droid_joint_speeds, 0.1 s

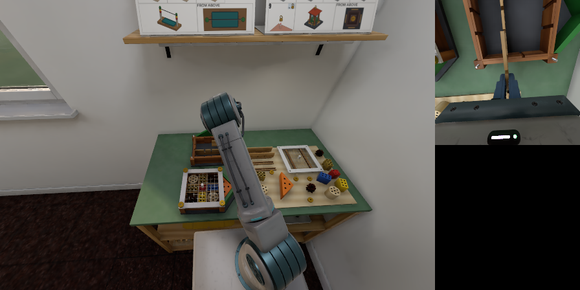R joints -24 50 -31 84 29 55 76, 652 48 132, 0 0 -100, 100 -2 0, 5. Torso joints 559. Base. Camera 4 144 772, 69 -5 -72, -7 -100 0

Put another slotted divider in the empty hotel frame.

[-0.19, 0.27, 0.03, -0.61, -0.02, 0.30, 0.46, 1.00, 0.000, 0.000, 0.000, 0.00]
